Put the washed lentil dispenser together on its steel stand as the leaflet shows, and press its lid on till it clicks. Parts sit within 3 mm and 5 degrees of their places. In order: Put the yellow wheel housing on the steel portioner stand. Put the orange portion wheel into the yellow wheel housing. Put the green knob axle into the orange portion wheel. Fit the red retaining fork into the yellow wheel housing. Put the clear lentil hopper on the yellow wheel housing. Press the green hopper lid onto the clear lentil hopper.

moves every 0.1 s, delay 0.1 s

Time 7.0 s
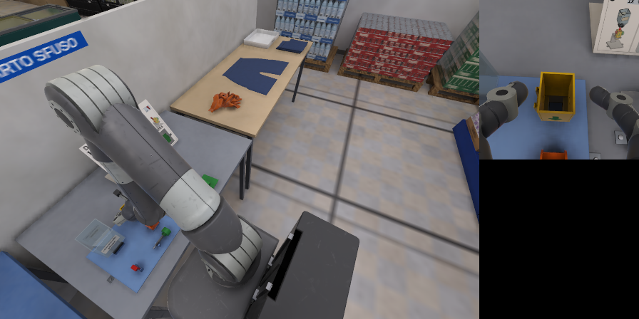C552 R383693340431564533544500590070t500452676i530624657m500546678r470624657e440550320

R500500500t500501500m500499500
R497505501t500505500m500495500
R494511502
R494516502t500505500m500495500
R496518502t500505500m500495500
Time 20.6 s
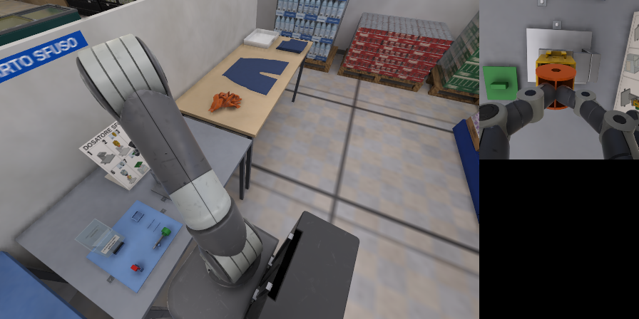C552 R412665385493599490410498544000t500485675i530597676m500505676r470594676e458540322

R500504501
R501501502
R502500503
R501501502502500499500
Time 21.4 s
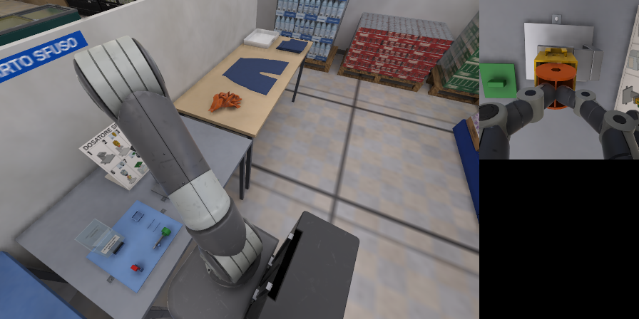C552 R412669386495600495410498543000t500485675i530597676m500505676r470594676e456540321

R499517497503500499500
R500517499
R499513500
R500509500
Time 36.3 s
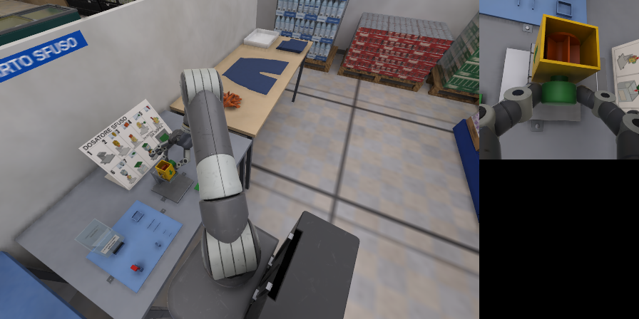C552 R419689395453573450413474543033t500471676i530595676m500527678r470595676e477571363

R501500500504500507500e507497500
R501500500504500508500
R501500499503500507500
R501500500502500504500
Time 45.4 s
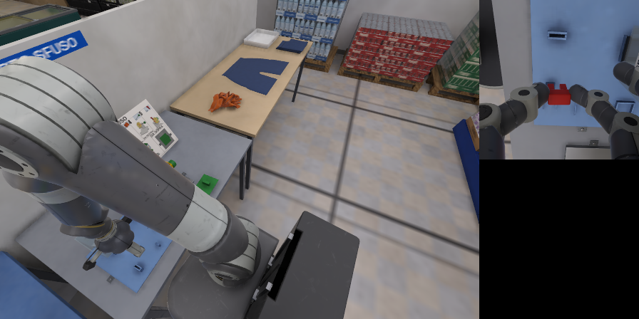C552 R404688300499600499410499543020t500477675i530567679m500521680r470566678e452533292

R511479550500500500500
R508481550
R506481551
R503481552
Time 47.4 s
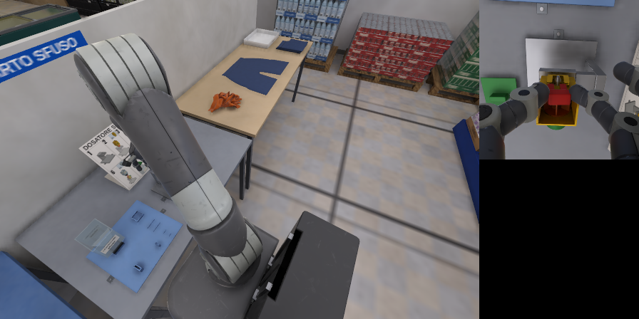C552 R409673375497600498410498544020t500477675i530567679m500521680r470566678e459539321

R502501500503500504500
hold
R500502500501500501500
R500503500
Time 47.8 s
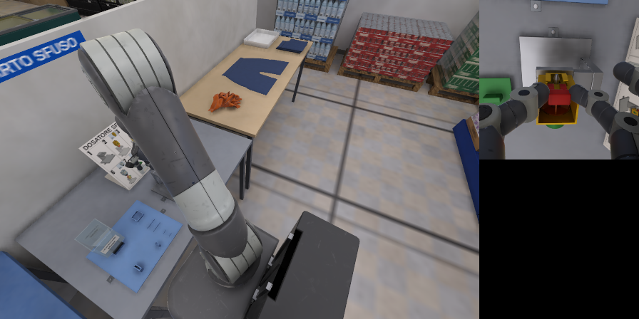C552 R409674375492600502410492544020t500477675i530567679m500521680r470566678e462537320

R500505500
R500509500
R500514500
R500516500
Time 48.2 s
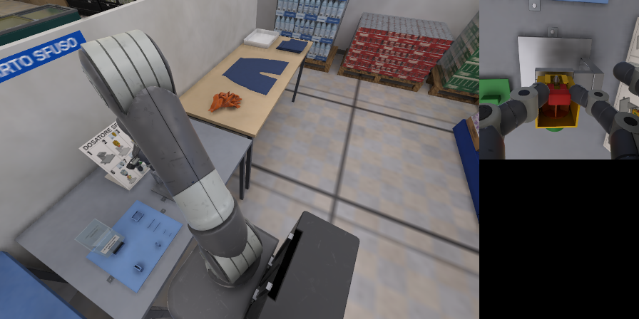C552 R409676376492600503410491544020t500477675i530567679m500521680r470566678e461538321

R500514500
R500508500
hold
hold
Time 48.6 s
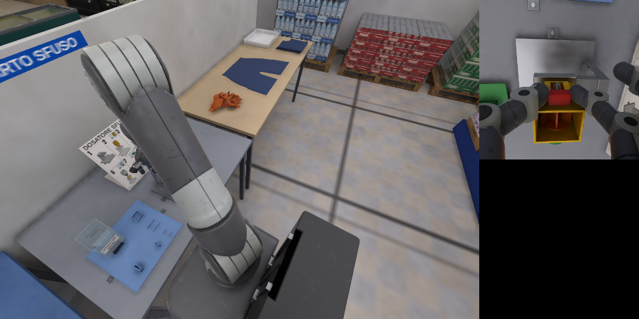C552 R409682376492600503410491544020t500477675i530567679m500521680r470566678e459540323

Rt500500501m500496499
R500500500t500500501m500499499
Rt500499500m500501500
R500498500t500499499m500502500
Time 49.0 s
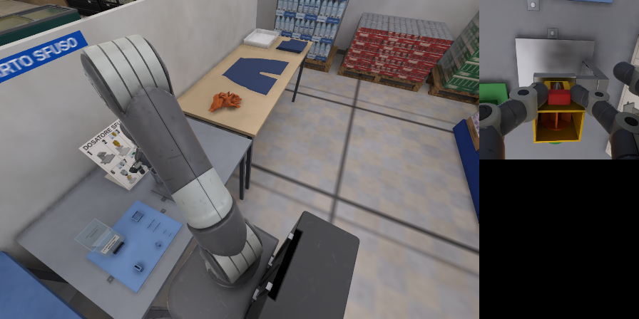C552 R409681376491600503410491544023t500476676i530567679m500522680r470566678e459540323

R500488499t500497499m500503500
R500477498500502501500t500496500m500504500
R500468497500508504500t500488500i500522497m500512498r500528496
R499466495500514506500t500480500i500539491m500518498r500537492
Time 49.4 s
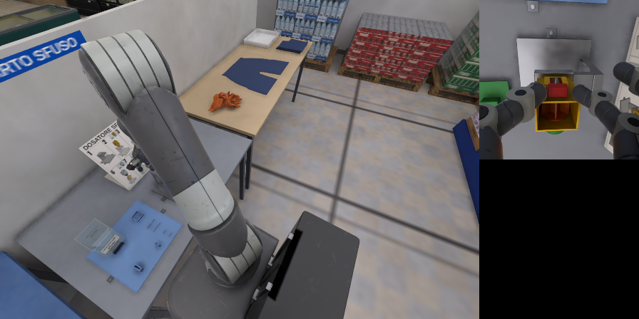C552 R409675375490599503412490546029t500473675i530568679m500526680r470567678e461538321

R495470489500516507500t500474500i500539489m500523498r500537490
R491477482501516508500t500471500i500532485m500525499r500528487
R487485474502516508500t500470500m500526500r500522487
R483492468503516508500t500481500i500512492r500515490
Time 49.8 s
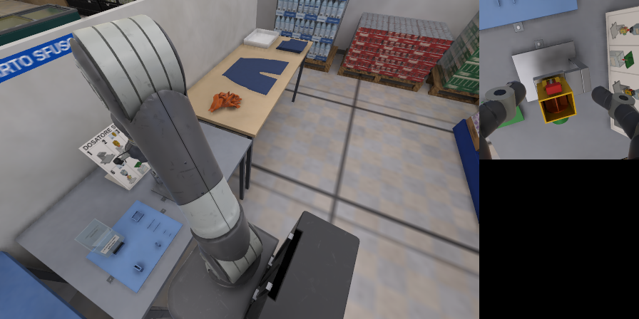C552 R405662367479597509430478568091t500441676i530615664m500556678r470615664e470529307

R481496465503516508500i500509493r500509493
R480498463503516508500r500504496
R481499465502515508500r500503498
R483500467501514508500
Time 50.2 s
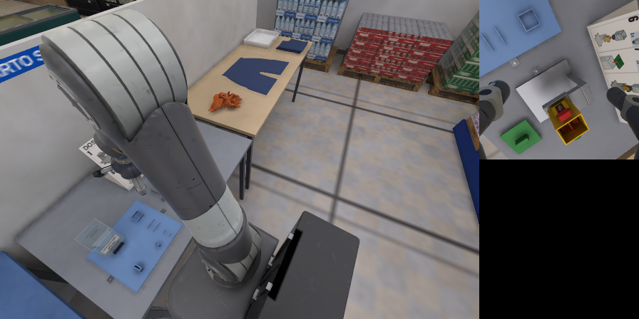C552 R397661354471594518449469580111t500432676i530624658m500566678r470623658e472527299

R484501470500513509500
R484502471499513509500
R484503471497513509500
R484505470495513510500
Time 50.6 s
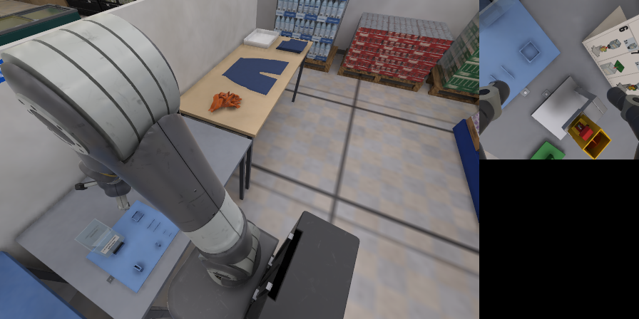C552 R390661341464590524471464589111t500431676i530624657m500566678r470625657e472525290

R485507471494513511500
R486507472493513511500
R485507473493513512500
R486508473493512512500
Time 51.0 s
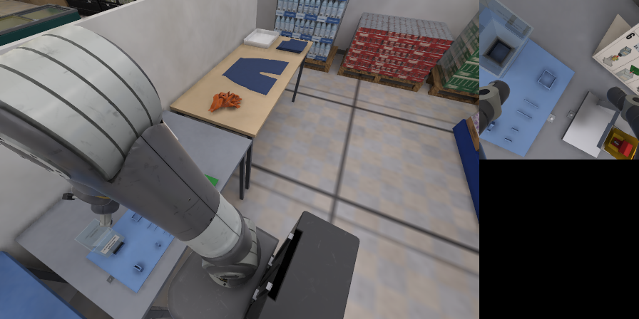C552 R383664328454586524496470595111t500431676i530624657m500566678r470625657e468526285

R486508473492512512500
R487510474492512511500
R487512475493512511500e481507490
R487515475493513511500
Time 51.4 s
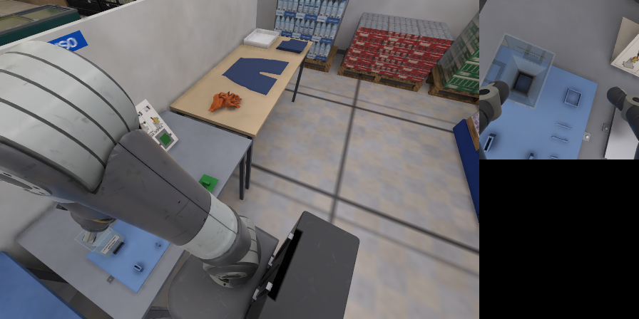C552 R377668316445580525518483597111t500431676i530624657m500566678r470625657e463528282

R489517476494512510500
R491518481495511509500
R493516485495510508500
R495513489496508506500
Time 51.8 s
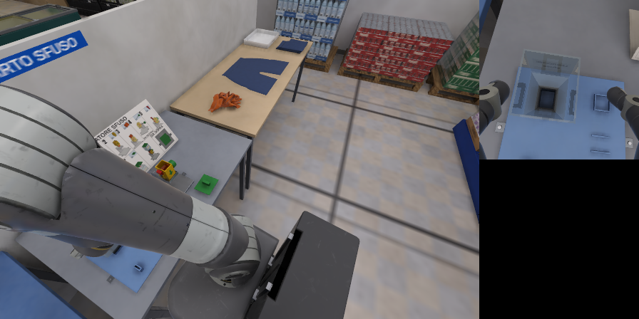C552 R372677307439573529540497592111t500431676i530624657m500566678r470625657e450534276

R497509492498504504500
hold
R500501499500500500500
hold
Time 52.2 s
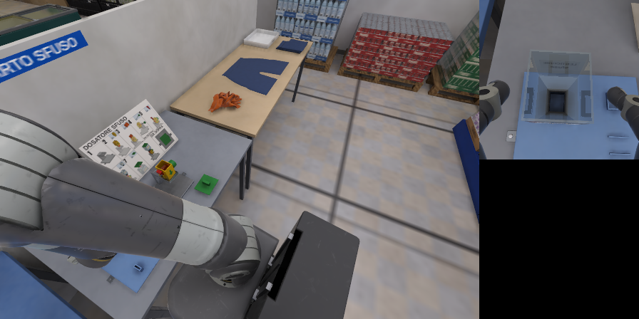C552 R371679305437572530543500590111t500431676i530624657m500566678r470625657e446536274

R500500500500500500500
R498504502t500506500m500496500
R494511504
R491518505t500505500m500496500
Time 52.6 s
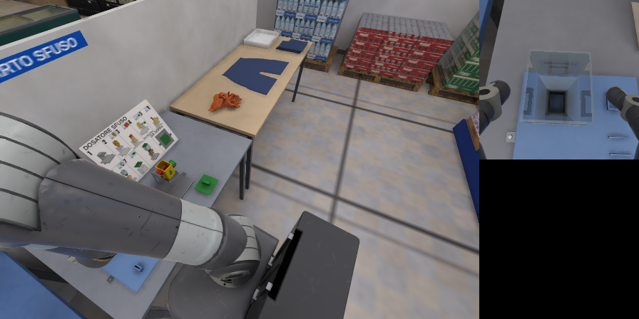C552 R370680305437572530544500590108t500434676i530624657m500565678r470625657e445537274

R492523504m500496500
R495524503m500496500
R497521502t500502500m500495500
R497514501t500503500m500495500
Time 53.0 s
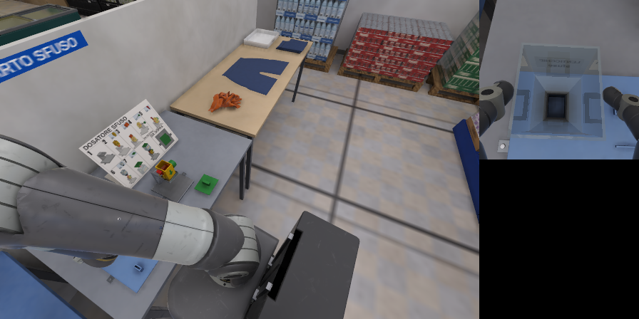C552 R367690307438572530544500590100t500436676i530624657m500560678r470625657e435544276

R499507501t500504500m500495500
Rm500495500
Rt500503500m500495500
Rt500503500m500495500
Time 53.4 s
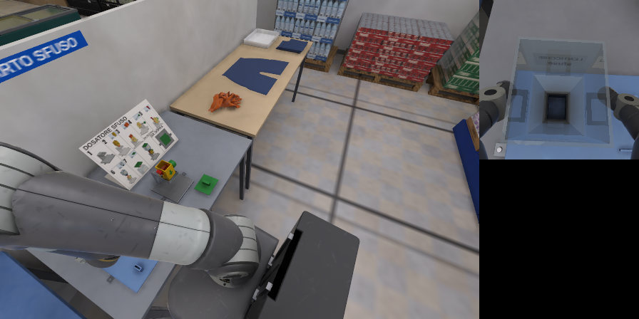C552 R366693307437572530543500590091t500440676i530624657m500555678r470625657e431547276

Rt500503500m500495500
Rt500504500m500501500
Rt500501500m500497500
Rt500507500i500495504m500487499r500497503e501499510
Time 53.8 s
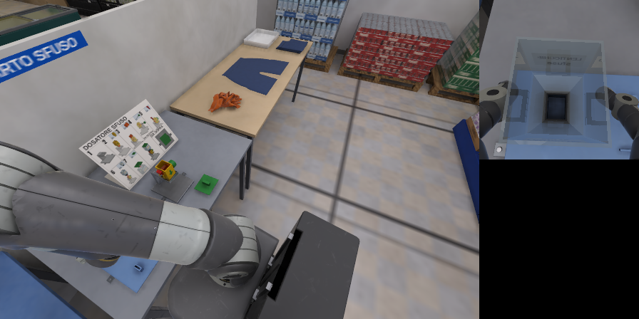C552 R366693307437572530543500590088t500442676i530624657m500553678r470625657e431547276

Rt500512500i500493506m500477497r500493506e501498519
Rt500515499i500493506m500476496r500492506e501498522
Rt500517499i500492506m500475496r500492506e501499522
Ri500492506r500492506e502500522
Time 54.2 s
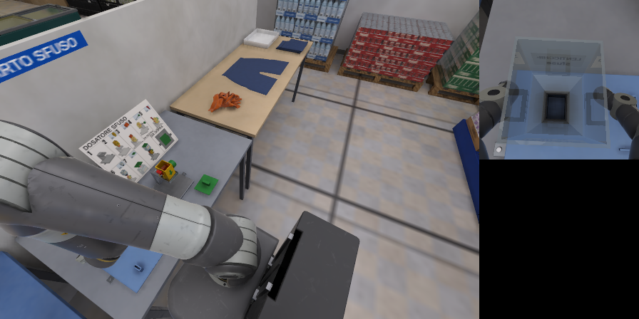C552 R367693307437572530544500590084t500442676i530617664m500550678r470616664e432547285

Rt500517499i500492506r500492505e502500522
Ri500492505r500492505e502501522
Ri500492505r500492505e502501523
Ri500493504r500492505e502502523
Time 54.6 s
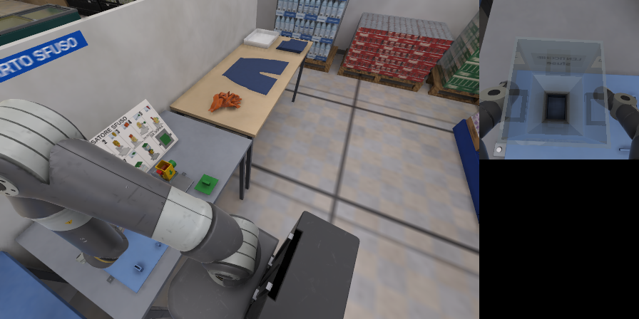C552 R367693307438572531544500590084t500443676i530607670m500550678r470607670e432547294

Ri500492504r500492505e503503523
Rr500492504e503504524
Ri500494503e503504524
Ri500495502r500496502e503505525
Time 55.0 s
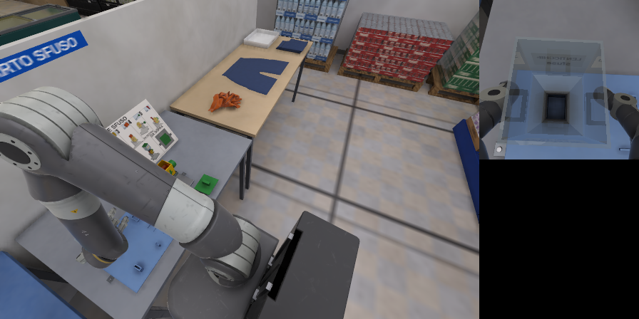C552 R367693307438572530544500590084t500443676i530599674m500550678r470598675e433549304

Rr500497501e504506525
Re504507525
Re504508526
Re504510527
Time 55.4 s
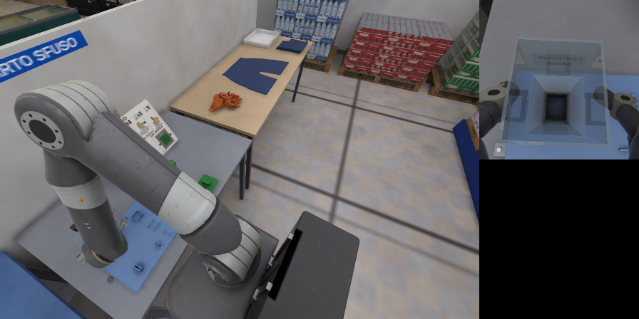C552 R366693307438572530544500590084t500443676i530595676m500550678r470595676e434551312

Re505511527
Re505512527
Re506513527
Re506515528
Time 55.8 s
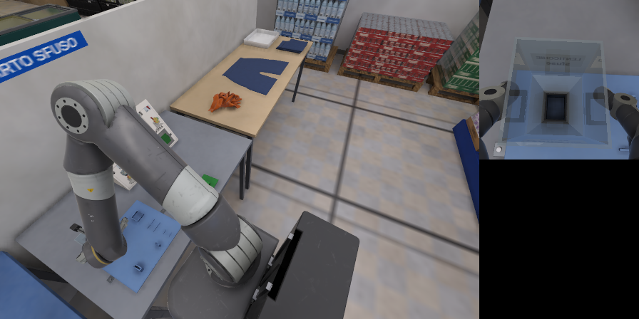C552 R367693307438572531544500590084t500443676i530595676m500550678r470595676e437557327

Re507517528
Re507519528
Re508520528
Re508522528
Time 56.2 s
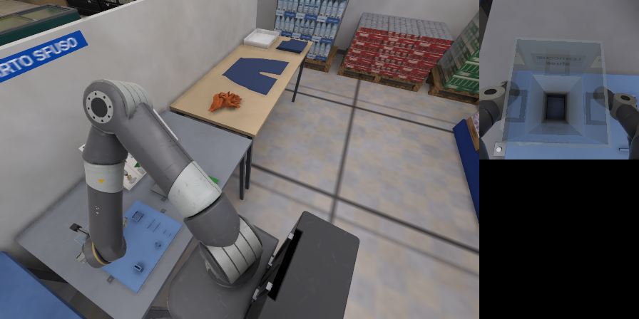C552 R366693307438572531544500590084t500443676i530595676m500550678r470595676e439563336

Re509523528
R500490500e511509517
R500478500e516487503
R501464500499500500500e525468493
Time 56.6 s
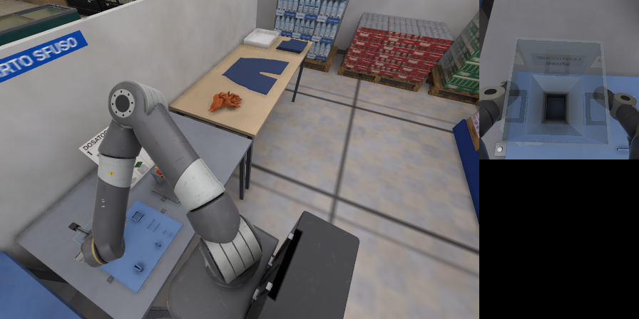C552 R367688307438572530544500590084t500443676i530595676m500550678r470595676e445568345

R503452503498500500500e537455487
R506447510498500500500e548451485
R510448517498500499500e556453483
R513457522498500499500e557461483
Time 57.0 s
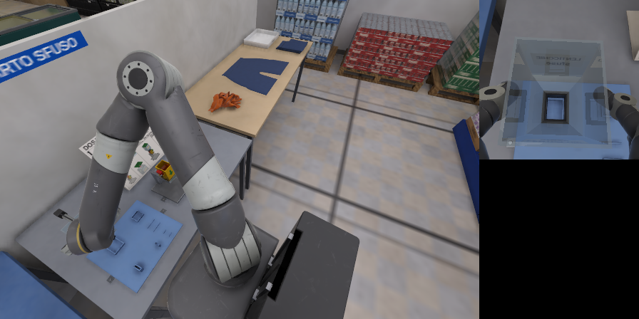C552 R368670310438573529544502590084t500443676i530595676m500550678r470595676e458553341

R514466525498500500500
R515473528498500500500
R518477533e545473470
R521481537499500500500e539470454
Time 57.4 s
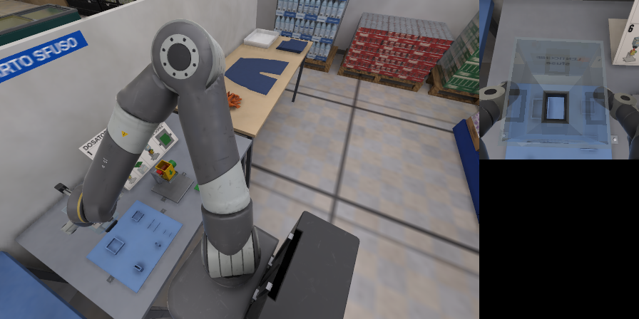C552 R375655321438574527544504590084t500443676i530595676m500550678r470595676e481539334

R523484538498500500500e529473448
R523487538e520479453
R523489539499500499500
R524489540498500499500
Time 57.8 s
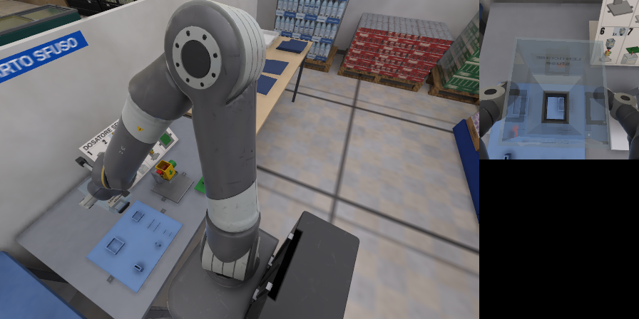C552 R385649338439575525544506590084t500443676i530595676m500550678r470595676e495527314

R524488541
R525488543499500500500
R526487546498500500500
R527486547498501499500
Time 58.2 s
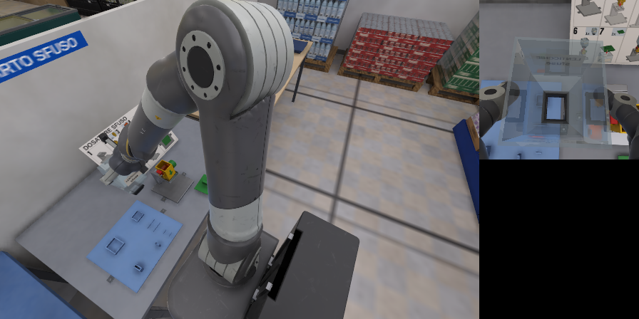C552 R395644357439576523543508590084t500443676i530595676m500550678r470595676e501525305

R527486546
R526487544499500500500
R526489543498500500500
R522497538
